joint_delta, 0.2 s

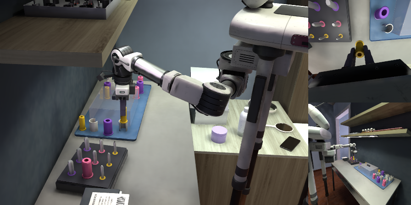R joints -99 100 77 109 76 98 138, 573 313 962, 1 0 -100, 50 -86 0, 24. Torso joints 571. Base. Camera -20 1201 1555, 41 -79 -46, -88 -47 3

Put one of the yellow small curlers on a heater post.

R474494514431525506548490 B500500500
